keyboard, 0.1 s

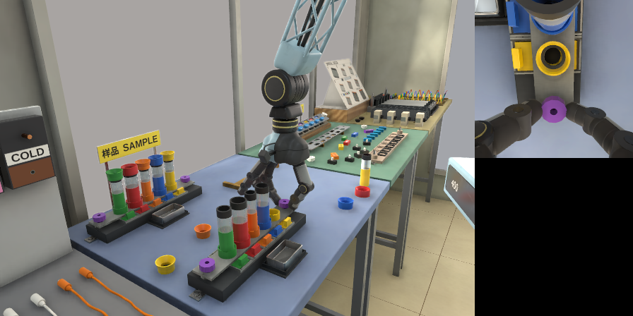R 104 362 769, 0 100 -1, -76 0 65, 23, tips 0 -25 175, 30 115 165, 0 22 177, -30 115 165. Base. Camera 426, -1 31 95, 100 4 0

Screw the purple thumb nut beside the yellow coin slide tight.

> e11 x15 index 0 -3 2
